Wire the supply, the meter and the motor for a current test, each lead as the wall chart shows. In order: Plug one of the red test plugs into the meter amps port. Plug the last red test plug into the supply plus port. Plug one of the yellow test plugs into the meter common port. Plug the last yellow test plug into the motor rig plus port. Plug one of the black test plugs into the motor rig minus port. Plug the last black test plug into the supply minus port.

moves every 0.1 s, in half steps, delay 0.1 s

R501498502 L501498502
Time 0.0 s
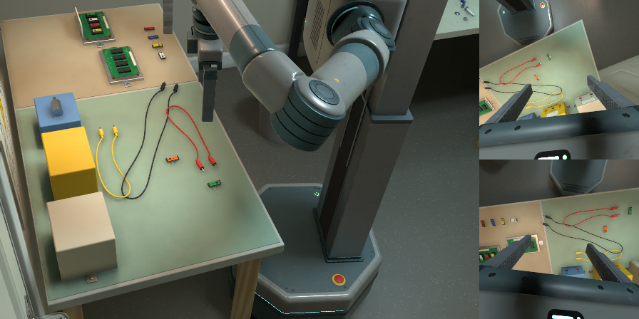C544 R469725615500600500510500400128e482653698 L498714515500600500510500401128e542659444

B500501504
B501503514
B502505528
L503500498 B503508541
B504511553
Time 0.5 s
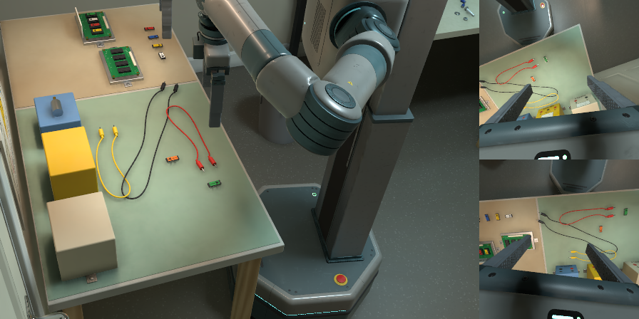C544 R467725606500600500516500401128e477653692 L503714509500600500516500401128e549659441

B504513562
B504514569
R506498501 B504515573
B504515574
B504515572
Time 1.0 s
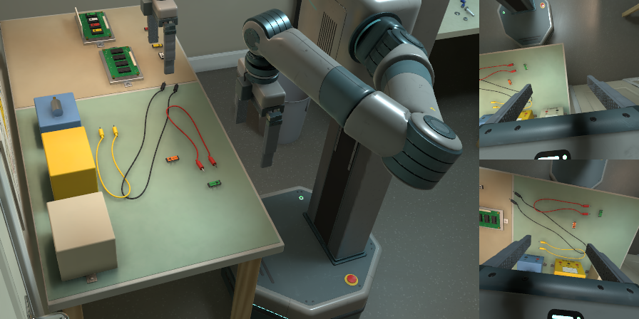C544 R469725565500600500540500408128e458653654 L527714480500600501540500408128e587659426

B504514567
B504512559
B503509549
B502507537
B502505524
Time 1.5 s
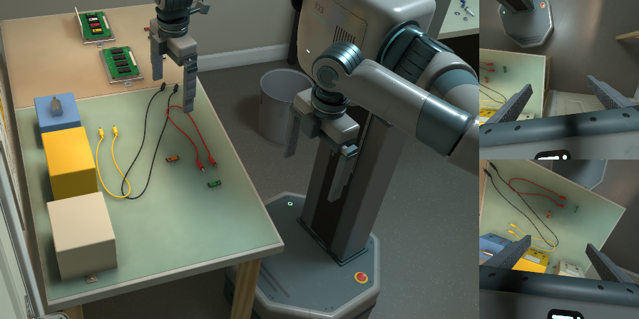C544 R479725530500600501559501419128e448653612 L555714460500600501559501419128e627659421

B501502510
hold
hold
hold
hold
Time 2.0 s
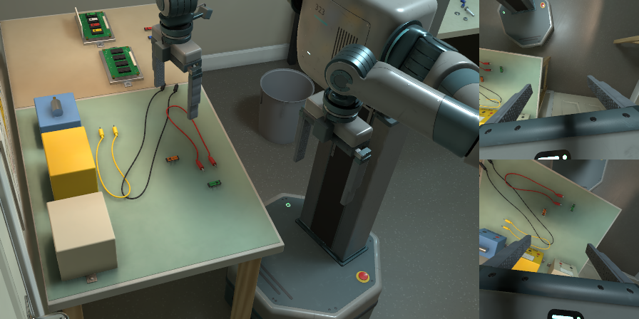C544 R481725527500600500561500421128e447653604 L558714459500600500561500421128e634659421

hold
R506512508500496500479
R511530517500490500460
R520560532500472500467
R526584543498454501477
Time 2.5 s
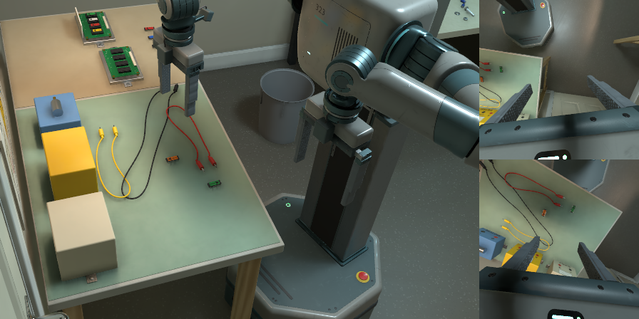C544 R482729528500600500564500423087e447654605 L559714458500600501561500421128e634659421

R534600550500438500500e480564516
R534606550500428500480e483566511
R535606549500422500500e485570507
R533606545500418500479e487572505
R530606545500418500500e488572507
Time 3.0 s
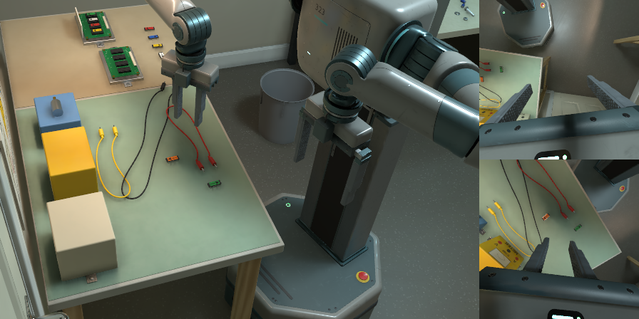C544 R489750537500600500593501463032e443667607 L559714458500600501561500421128e634660421

R530608542500418500500e491572502
R528610539500418500500e493576501
R527612537500420500500e494574499
R522608531500430500500
R517600525500442500500
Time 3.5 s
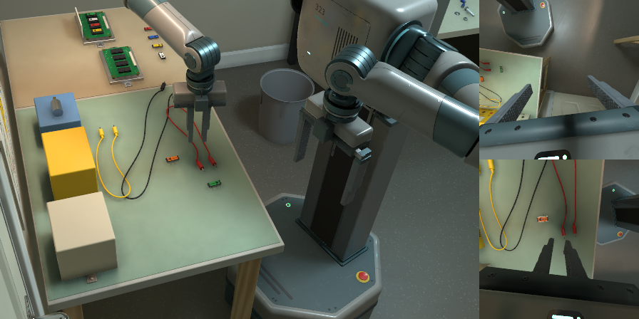C544 R495774546500600500597500523025e442683607 L558714458500600500561500421128e634659421

R512578516500460500500
R506554508500474500500
R502528503
R501512504
hold
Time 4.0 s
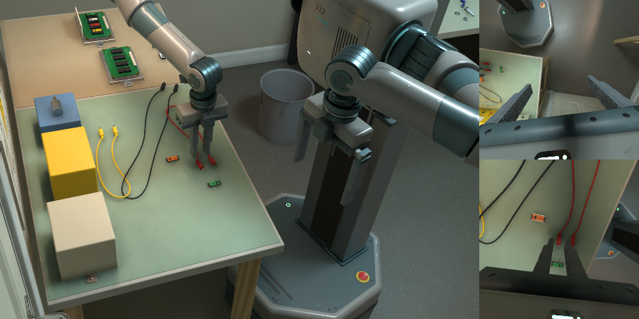C544 R497788548500600501589500546025e442693606 L558714458500600501561500421128e634659421

hold
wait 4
R501496502
hold
hold
hold
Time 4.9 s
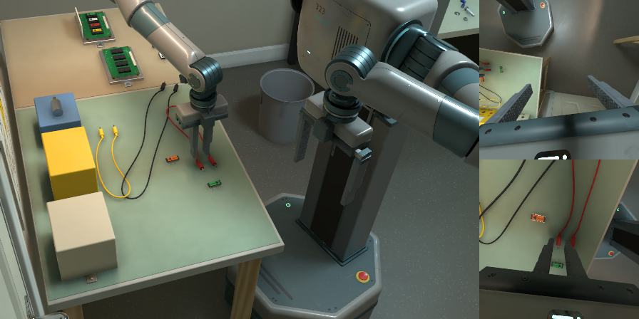C544 R497788548500600500589500546025e442693606 L558714458500600500561500421128e634659421

R500518503499498498500
R500536503499496498500
R501552504
R501556502498498501500
R501548502
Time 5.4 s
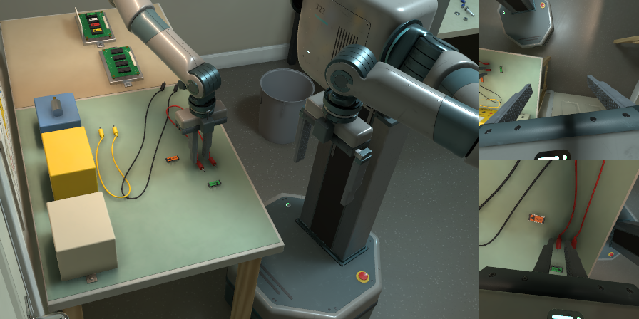C544 R497794548501600500588499547025e442697607 L558714458500600500561500421128e634659421

R501534502
R501518502
hold
hold
hold
R501504502500500500475
